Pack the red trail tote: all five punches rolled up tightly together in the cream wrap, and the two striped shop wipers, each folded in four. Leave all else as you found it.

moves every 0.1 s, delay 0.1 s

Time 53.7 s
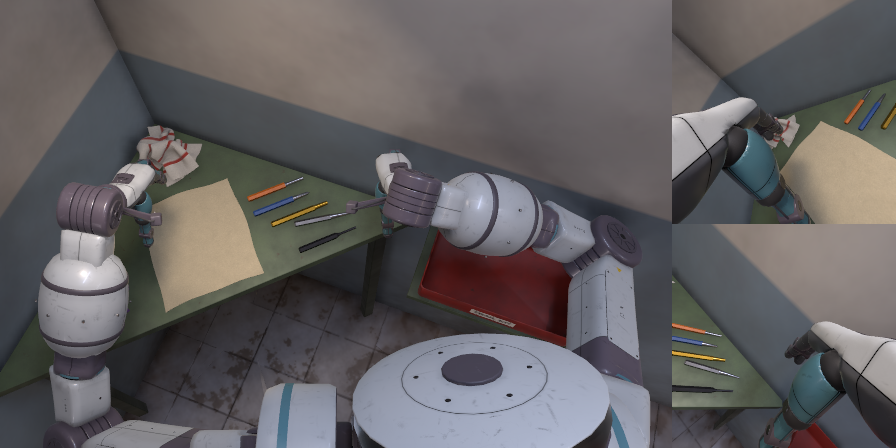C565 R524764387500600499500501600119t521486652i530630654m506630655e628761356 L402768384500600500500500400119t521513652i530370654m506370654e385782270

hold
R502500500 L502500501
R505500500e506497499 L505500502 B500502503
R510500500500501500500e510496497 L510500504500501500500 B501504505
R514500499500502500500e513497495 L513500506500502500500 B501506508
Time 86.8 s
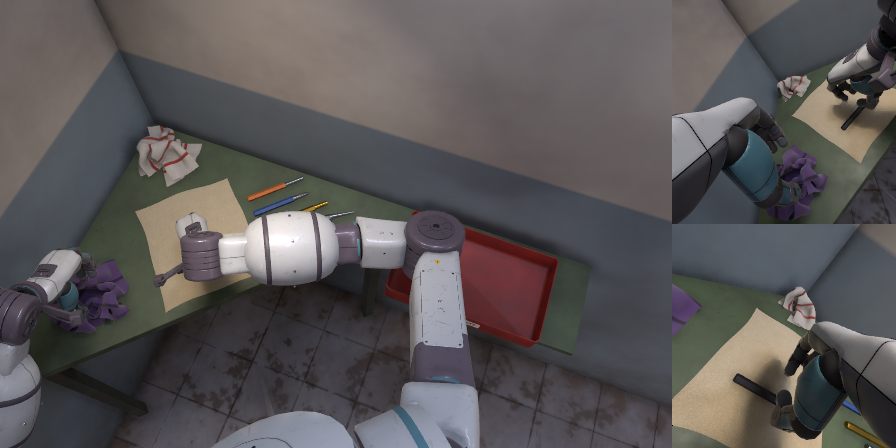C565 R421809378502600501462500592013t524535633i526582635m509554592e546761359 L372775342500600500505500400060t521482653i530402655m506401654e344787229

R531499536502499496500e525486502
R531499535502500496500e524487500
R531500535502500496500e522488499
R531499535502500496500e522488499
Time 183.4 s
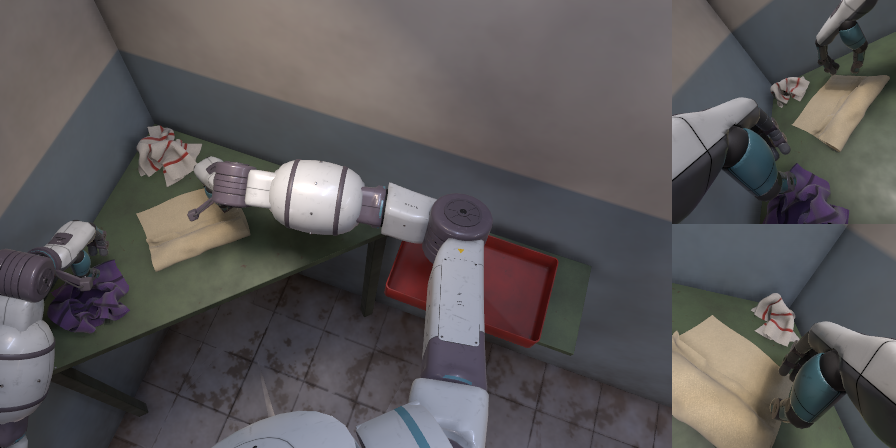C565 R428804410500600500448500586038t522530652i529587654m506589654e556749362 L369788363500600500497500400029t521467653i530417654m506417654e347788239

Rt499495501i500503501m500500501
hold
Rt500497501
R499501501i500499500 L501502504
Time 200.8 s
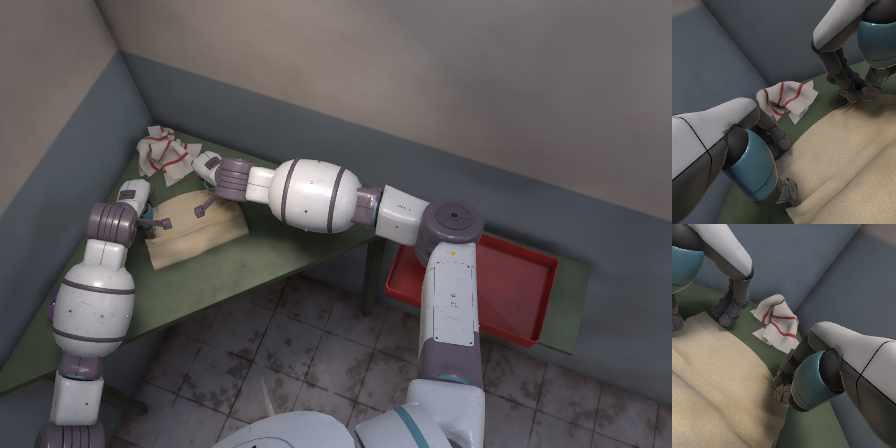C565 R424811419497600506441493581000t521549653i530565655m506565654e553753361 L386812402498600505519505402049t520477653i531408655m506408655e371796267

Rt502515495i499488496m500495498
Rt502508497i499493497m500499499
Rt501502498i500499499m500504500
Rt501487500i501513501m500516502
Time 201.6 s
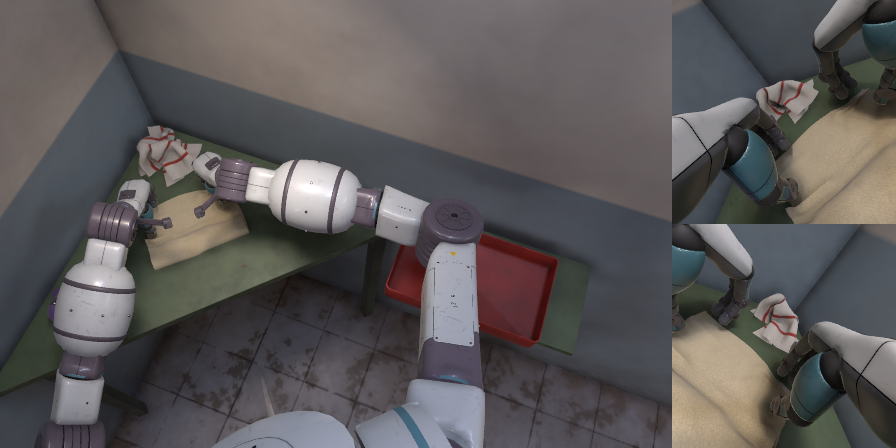C565 R424811419497600506442494581041t521528653i530591656m506587654e553753361 L386813402498600504520505402047t521476653i530409654m506408654e371796267

R500500498
R500500499499501500500
R500501499 L501500500500499500500
R501501499499501499500
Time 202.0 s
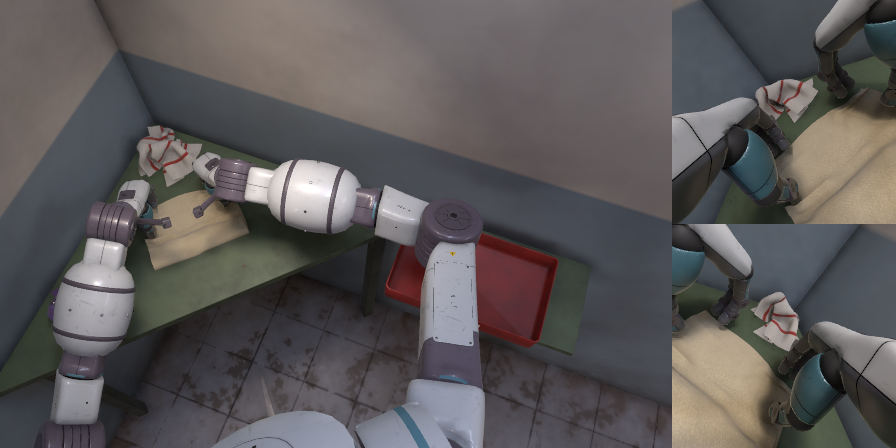C565 R424812418498600504443495582048t521524653i530592655m506592654e553753361 L386813402499600503520503402047t521476653i530409654m506408654e371796267

R501501499499501499500 L500501499
R500500499 L499501499499500500500
R500501498499501500500
hold
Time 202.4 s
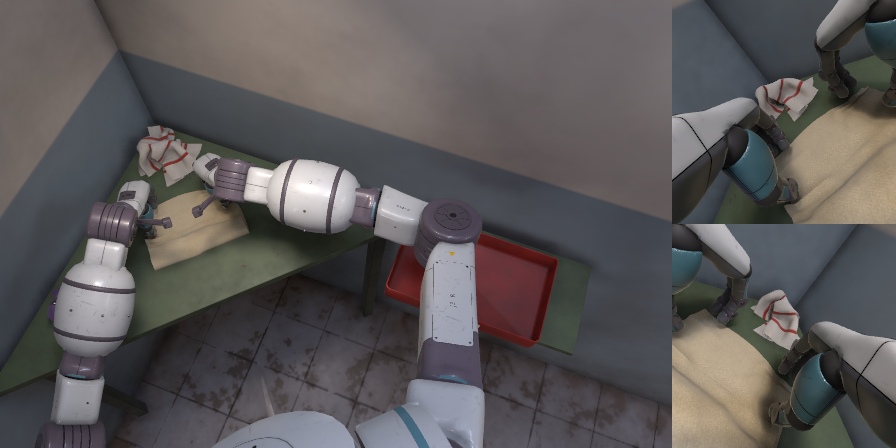C565 R424812418499600503443497582048t521524653i530592655m506592654e552753361 L386813401499600503521503402047t521476653i530409654m506408654e371796267

R500502500 L501502500
R500503500 L501503500
R500507500 L500506500
R500509500 L500508500
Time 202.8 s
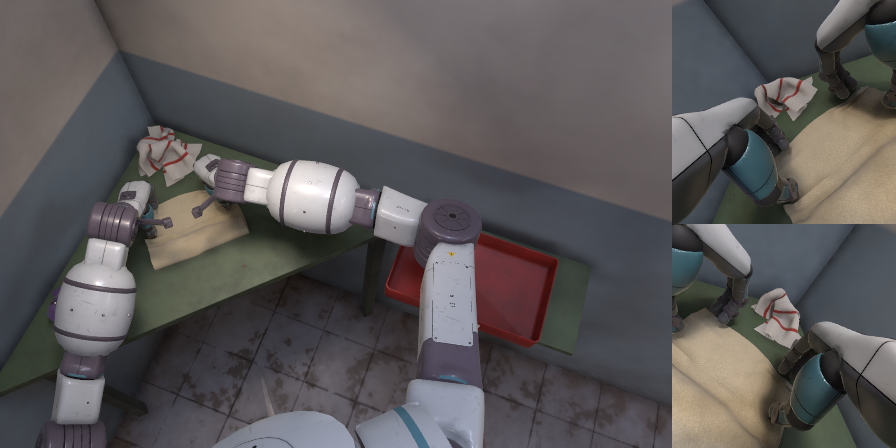C565 R425813417499600503444497583048t521524653i530592655m506592654e552753361 L386814401499600502521503402047t521476653i530409654m506408654e371796267

R500509500 L500508500
R500507500 L500506500
R500504500 L500503500
hold
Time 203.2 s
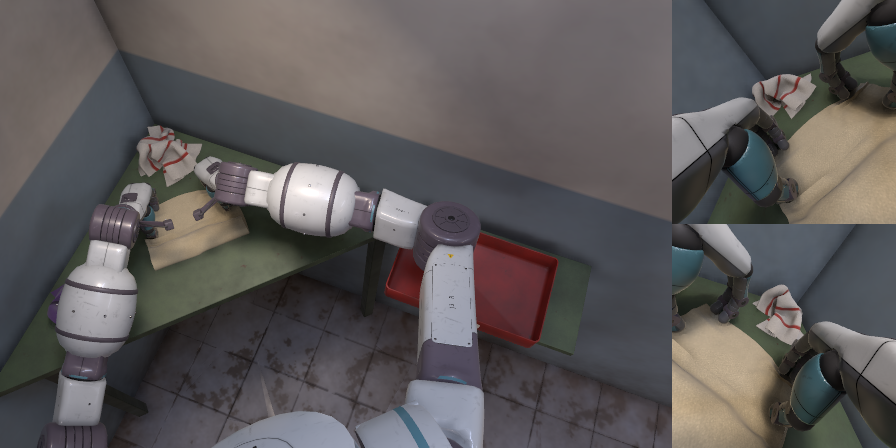C565 R425815417499600503444497583048t521524653i530592655m506592654e552755361 L386816401499600502521503402047t521476653i530409654m506408654e372797267

Rt501500501
Lt501501501
Ri500499500
R501505500500500500500t501501500 L500503500t501500500
R501505499t501506499i500496499m500498500 L500504499t501494499i500504500m500502500
R502505498t501513498i499492499m500496500 L500504497t501487498i500509499m500505499
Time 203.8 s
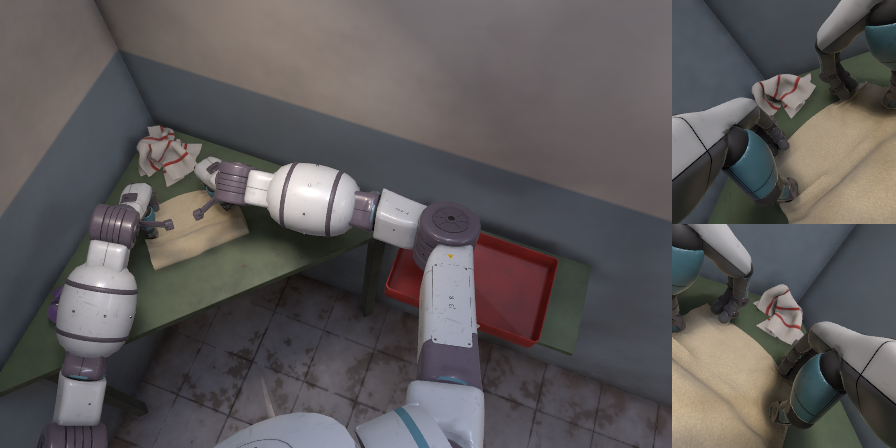C565 R425815417499600502444498583046t521525653i530591655m506592654e552755361 L386816401499600502521502402046t521475653i530409654m506408654e372797267

R502504498t502523495i499486497m500493498 L500503497t502480496i499513497m500507498
R502504498t503526494i500484497m500491498 L500503498t502481496i499512497m500507498
Rt502519495i500487497m500492498 L500502499t502482495i500512497m501508498
R501501499t501509498m500494500 L500500498m501507500
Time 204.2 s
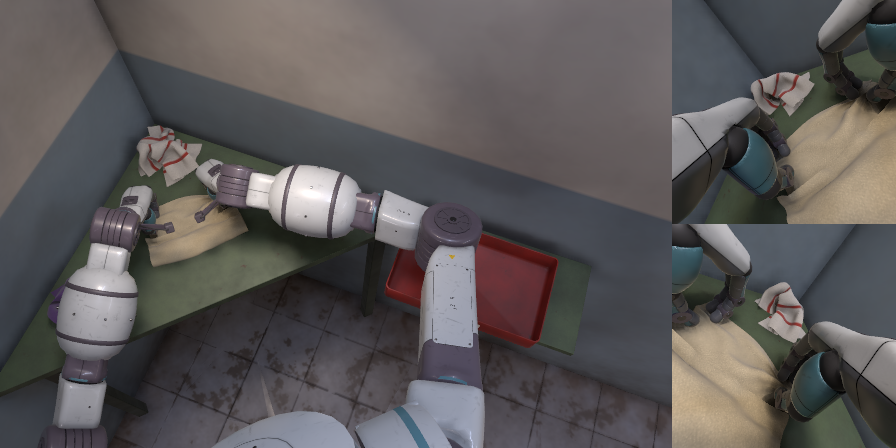C565 R425816416499600502444497583009t523549648i530574651m506583652e553755360 L386817400499600502521502402014t523455649i529423651m506416652e372797266

R501500499t499499501i500499500 Lt500495499i500504500m500505500
Rt499495502i500501501m500498501 Lt499503503i500499502m500502501
Rt499492503i500502502 Lt499507504i500497502
Rt499492503i500503502m500500501 Lt499507503i500497502m500501501
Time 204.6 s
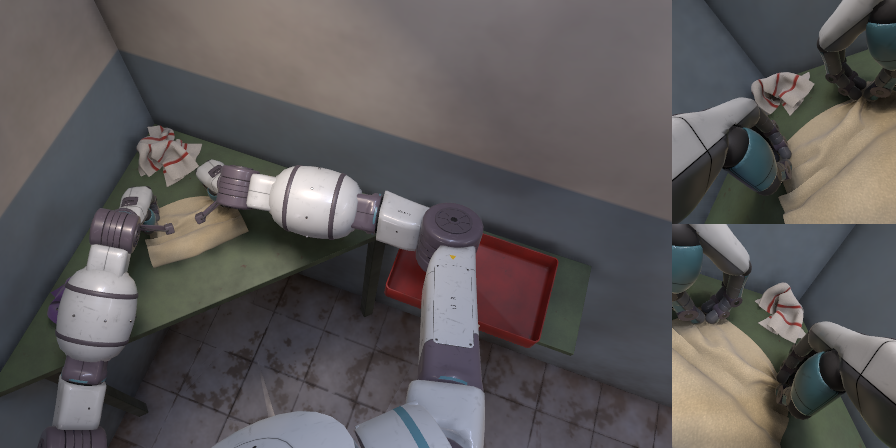C565 R426816416499600503444497583005t523550649i530573652m506578653e553755360 L386817399499600502521503402004t523449649i530428652m506422652e371798265

Rt499493503i500503502 Lt499506502
Rt499494502 Lt499506502i500498501m500501501
hold
hold
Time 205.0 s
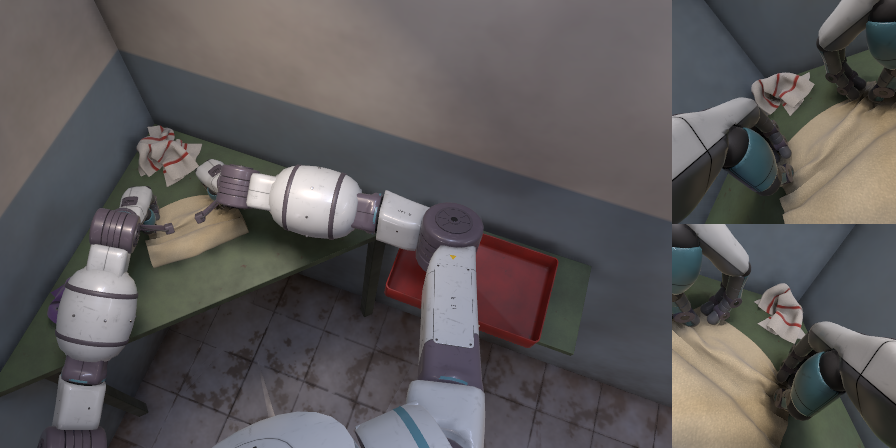C565 R426816416499600503444497583013t522544651i530576654m506578654e553755360 L386817399499600503521503402011t522455651i530425653m506423654e371798265

Rt500496501i500501500 Lt499504501
hold
Rm500500501 L500501499497500499500i500499501
Rt500496502 L500500495493500497500t500504502
L499498496489500495500t500504501i500498500m500499500
Rt500496501i500501500 L499498499488500495500t500506501i500496501m500496501
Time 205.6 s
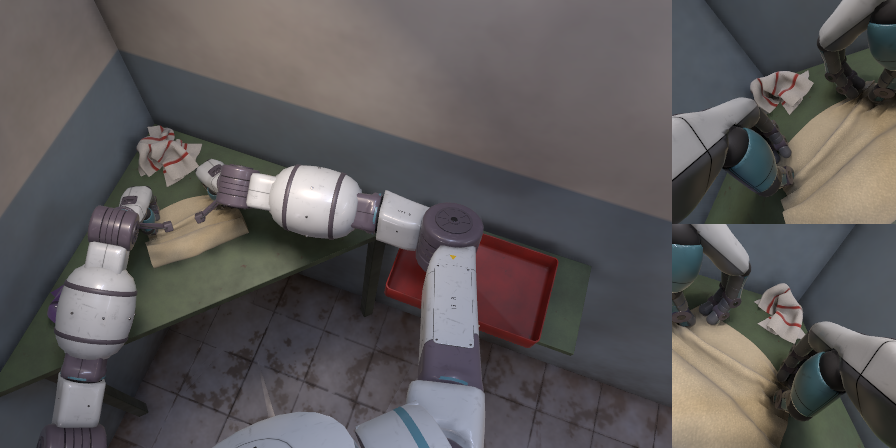C565 R426816416499600503444497583015t522543652i530577654m506579654e553755360 L386816398501600498521498402014t521458653i530424654m506423654e371797267

Rt500497501 L499498502490500496500i500496500
Ri500500501 L500498502493500497500t500507500i500494500m500494500
L500500500498500499500t500506500i500494500m500494500
Ri500499500 L500501499504500502500m499494500
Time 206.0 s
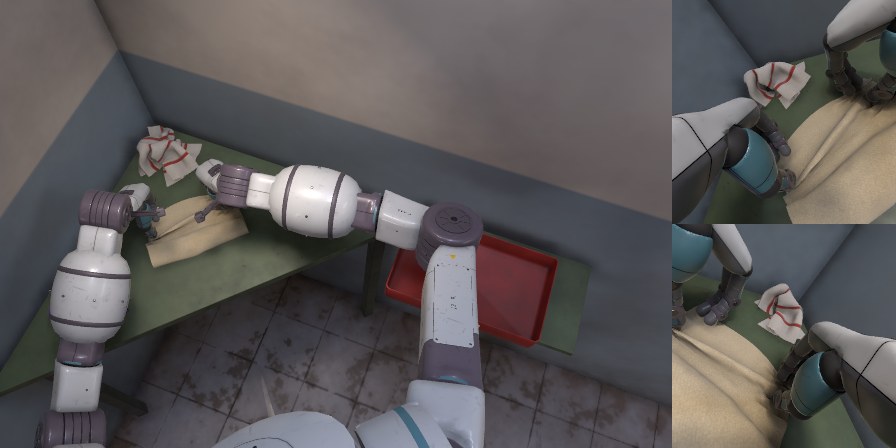C565 R426816416499600502444497583016t522542652i530578654m506579655e553755360 L386815398507599484520483404025t521465653i530419654m506419654e372792273

Rm500499500 L501503497510500504500m500498500
L501504497513500505500m500499500
L501505497512500505500t500501500
L502504498510500504500
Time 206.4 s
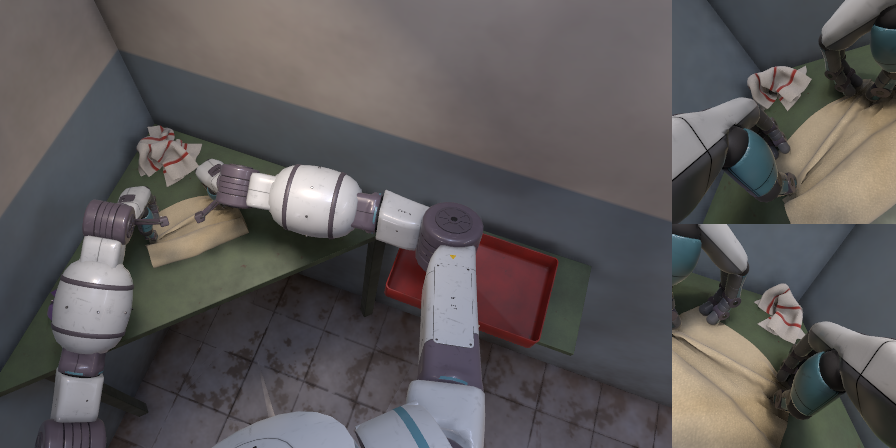C565 R426816416499600502444497583015t522542653i530577654m506578655e553755360 L386816397502600495521495402033t521469653i530415655m506414654e371796267

L501503499506500503500i500499500m500501500
hold
hold
R500505500502500501500 L500505501499500499500
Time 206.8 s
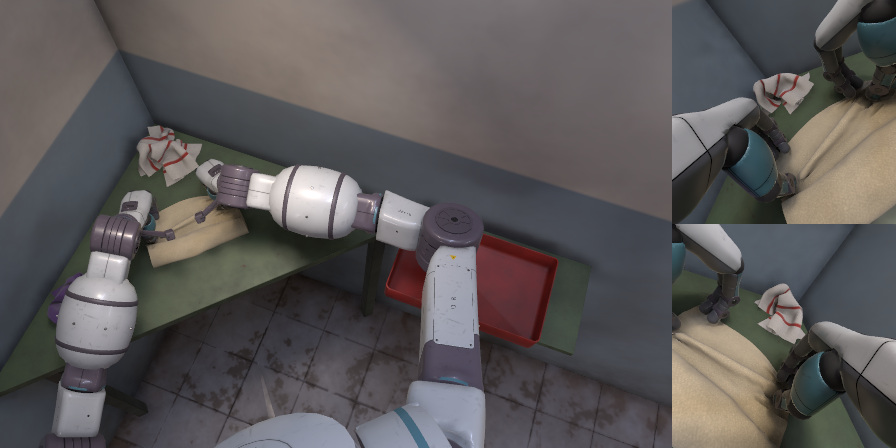C565 R426816416499600503444497583015t522542653i530577654m506578655e553755360 L387816397498600504521505402033t521469653i530415655m506415654e371799262

R501505499505500502500 L500506501498500499500t501499500i500502500m500501500
Rt500496501i500501500m500501500 L499506502498500499500i500501500m499500500
L499505503t501493499i500505499m500502500
Rt500493501i500503500m500502500 L499505504t500498500i500502500m500502500
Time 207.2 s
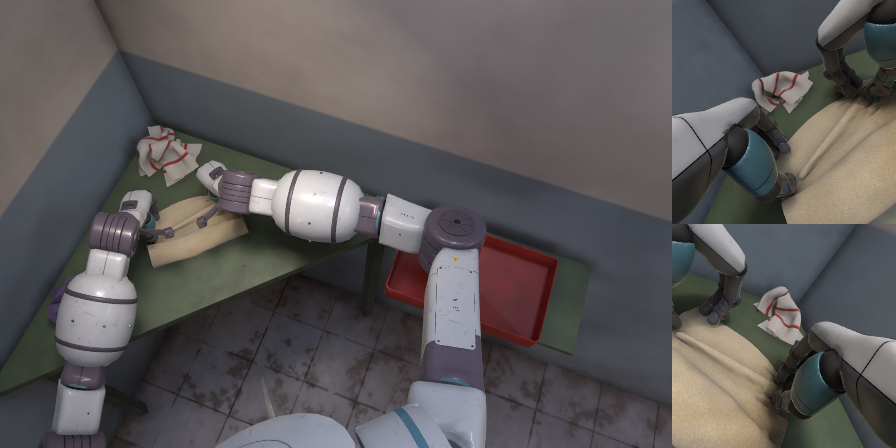C565 R426815415497600507444493583014t521543652i530577654m506578655e555756359 L387816397499600502521502402032t521468653i530416655m506416654e371798264

Rt500495501i501500500m500499500 L499505504t500497500i500504500m500504500
Rt500495501i500499500m500499500 L499504503t500499501m500504501
Rt500497501i500499500m500498500 L499504503t500498501i500504500m500504500
L499505503t500497500i500504500m500505500
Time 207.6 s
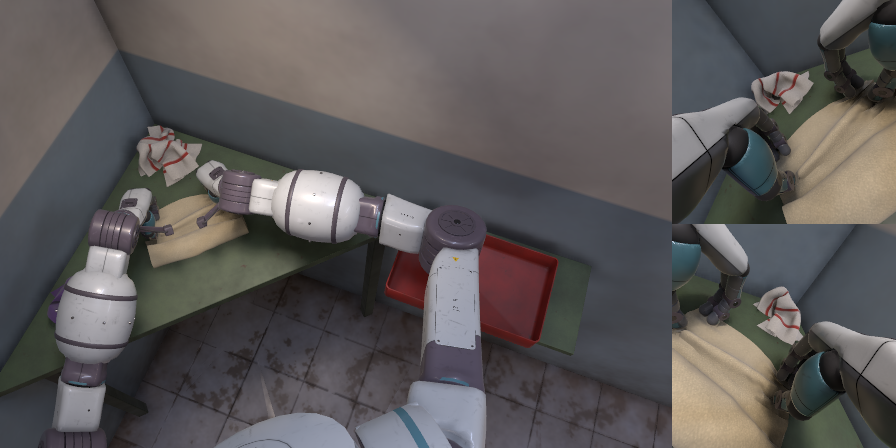C565 R426815416497600507444493583016t521542652i530578654m506578655e555756359 L386816398499600502521502402024t521464653i530420654m506419655e371798265

Rt501505499i500495499m500497499 L499505504t501496500i500504500m500506500
Rt502515496i500489497m500494498 L499505504t501496500i500504500m500505500
Rt503523492i499484495m500492497 L499505504t501496500i500504500m500505500
Rt502518493i499487495m500493497 L499505503t500496500i500504500m500506500
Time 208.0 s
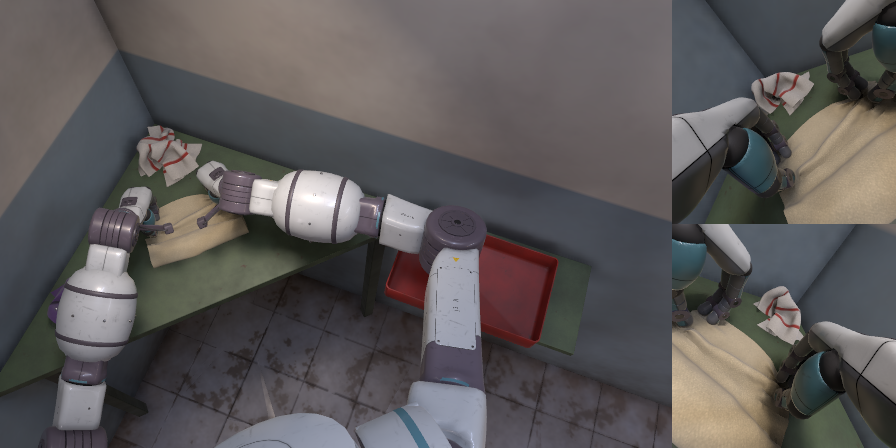C565 R426816415497600507444493583004t522549651i530572653m506574654e555756359 L386816399499600502521502402015t521461653i530425654m506426655e372798265

R499502501m500495498 L499505503t500496500i500505500m500505500
Rt502512495i500489496 Lt500495500i500505500m500506500
Rm500498500 Lt500494500i500505500m500506500
Rt502510496i500489496m500498500 Lt500494500i500505500m500506500
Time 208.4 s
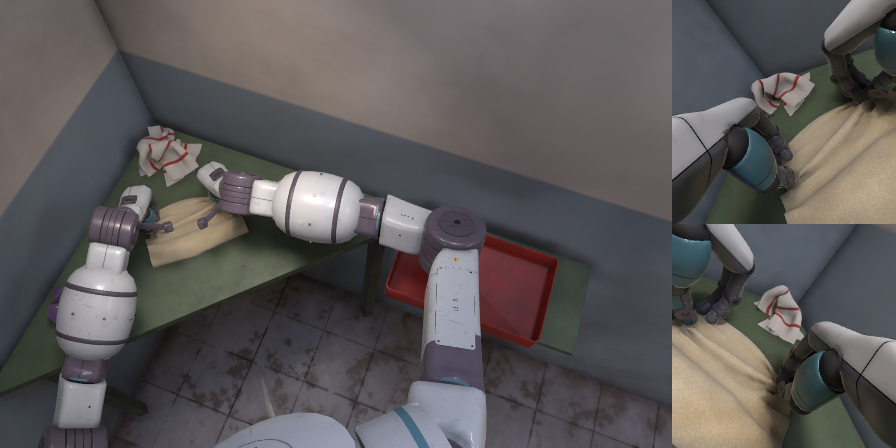C565 R426816416497600507444493583000t522558648i529568652m506567651e555757359 L386816400499600501521502402007t521459654i530431655m506433655e372797266

Rm501498500 Lt500493500i500505500m500505500
Rt503511496i500488496m501497500 Lt500492499i500505499
Lt500491499i500505499
Ri499487495 Lt500491499
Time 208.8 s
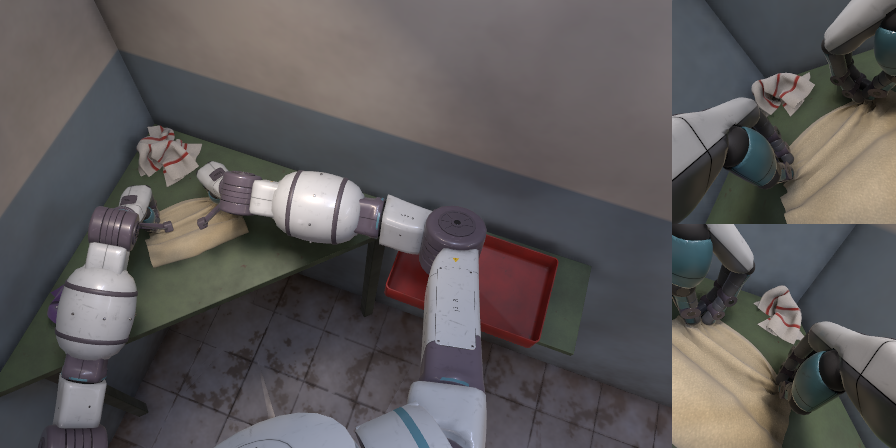C565 R426816416497600507444492583000t521558648i530569653m506566652e555757359 L386816400499600502521502402000t521454654i530437655m506439655e372797266

Rt503513495m500497499 L499505501t501494499i500501500m500501499
Ri499487495 Lt502485495i500508497m501504497
Ri500486495 Lt503475490i499515494m501507496
Lt504471487i499519491m501508495
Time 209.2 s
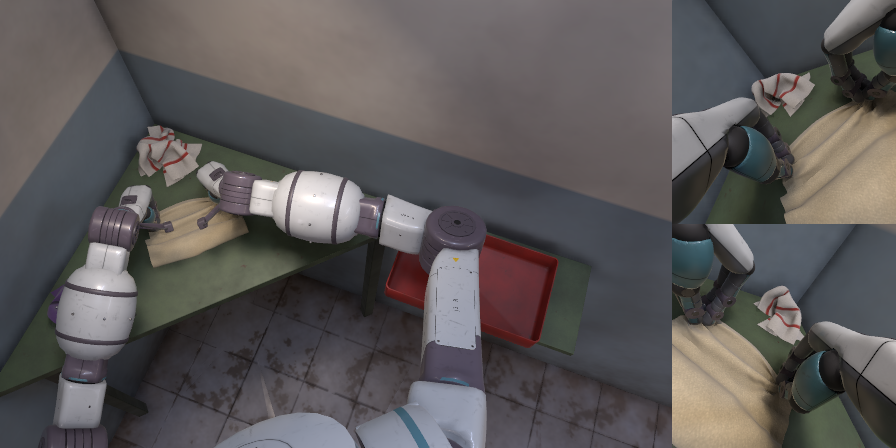C565 R426816416497600507444492582000t520558649i529569653m506565652e555757359 L386816400499600502521502402000t521449654i530437655m506440654e372797266

Rt504514495m500497499
hold
Rt503514494i499486494
Rt503515494i499485494m500496498
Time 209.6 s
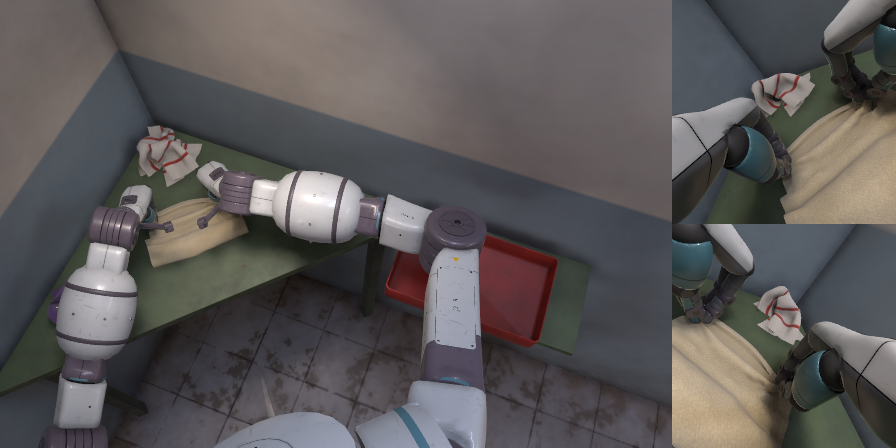C565 R426816416497600507444492583000t521558649i530568654m506565652e555757359 L386816400499600502521502402000t520448653i525436655m506441654e372797266

R500501501 L499502500
R500498500501500500500 L500500499501500500500
R500494499e502495502 L500496499502500501500i503520492
R500491498501500500500i499484493e503493502 L500492498502500501500
R500488498 L501489498502500501500
R501490497501500501500m500495498 L501489498502500501500t503475489i494515493
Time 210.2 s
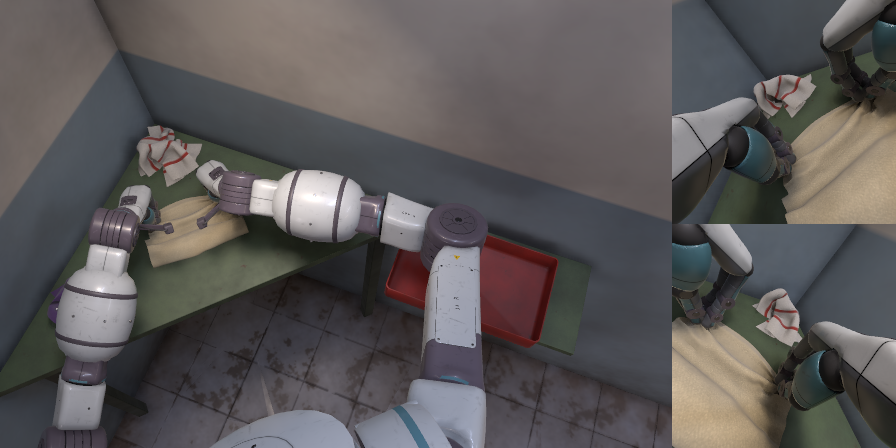C565 R426814416497600508444491582000t521559650i531569654m506565652e556755360 L386815400498600504521504402000t521446652i535440654m506441653e371798265

R501492498 L501492498i493512494
R501495499i498484494 L501494499501500500500
R500497500t503515493 Lt500505502i494495502m500497501
Rm501496498 Li496495501m500496501
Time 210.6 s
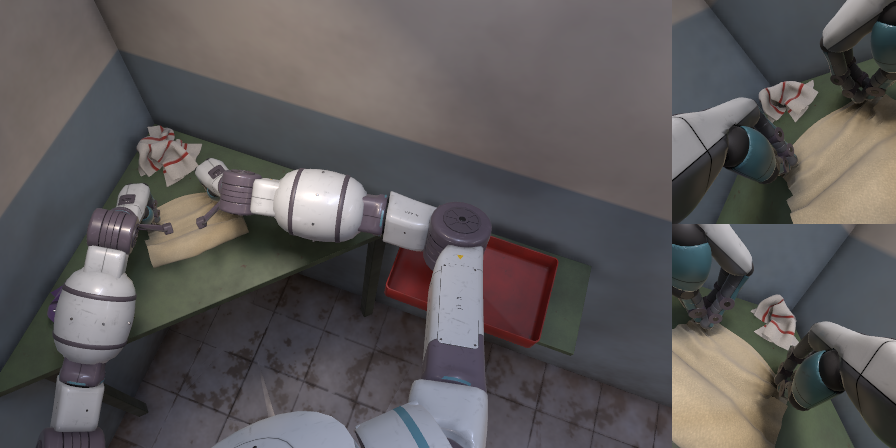C565 R426810415496599509444490582000t521558650i531569654m506564652e557754360 L386811399497600506521507402000t520443652i534441654m506439654e371797265

Ri499483493 Lt502504501i497497500
Rt503510496i499487495m501498499
R500500500t501502499i500493497m500500501 L500500500t502499499i499502499m499500500
Rt500495501i500498499m499502501 Lt502500499i500502499
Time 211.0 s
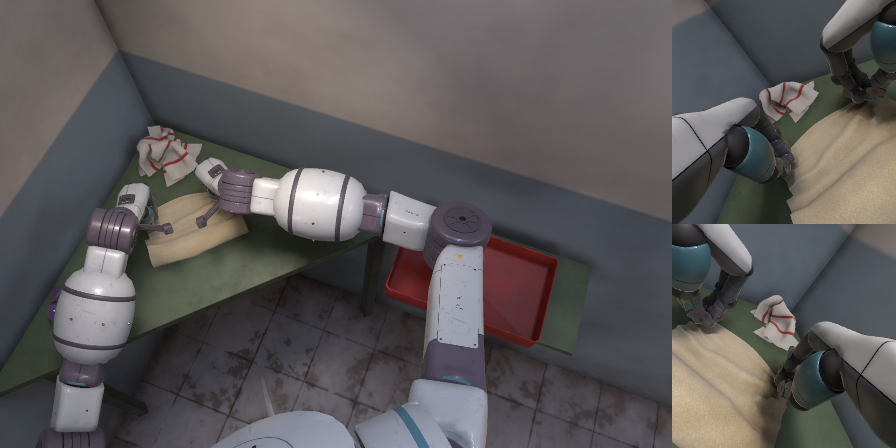C565 R426810415496599509444490582000t521558650i530569654m506564652e557754360 L386811399497600506521507402000t519445652i531436655m506437654e371797264

Rt500492501i500500501m499503501 Lt502503500i500499500m499498500
Rt500493501 Li500499500m500498501
Rt500495501m500502501 Lt502503500i501498500m499497501
Rt500491502i500506500m500507501 Lt501512502i502489502m498489502
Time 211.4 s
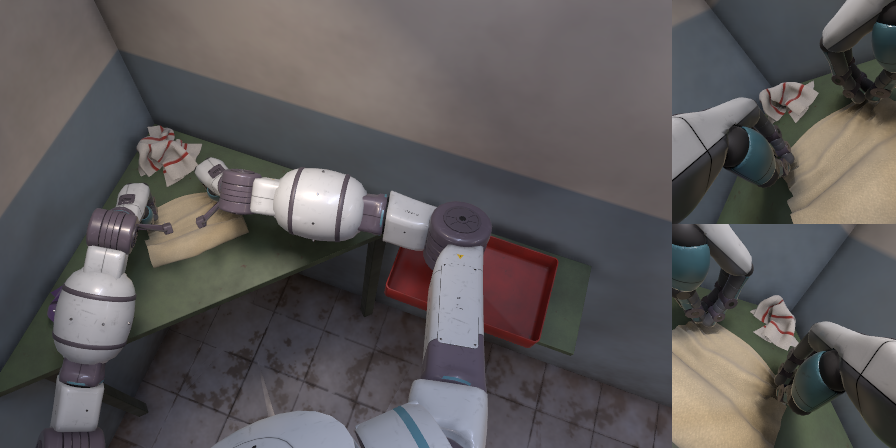C565 R426810415496599509444490582000t521551651i530569655m505567654e557754360 L386811399497600506521507402000t518446651i531436654m505436654e371797264

R499500500499500499500t500481502i500515500m500518501 L500500500499500500500t501526502i503475502m499480502
R499500500498500499500t500476501i500521500m500515499 L500501500498500500500t501532501i500470501m500473500
R499500500498500499500i500517500m500516500 L501500501498500499500t501526500i498481499m501481499
R500501500497500498500 L501501501498500499500i497488499m502485499
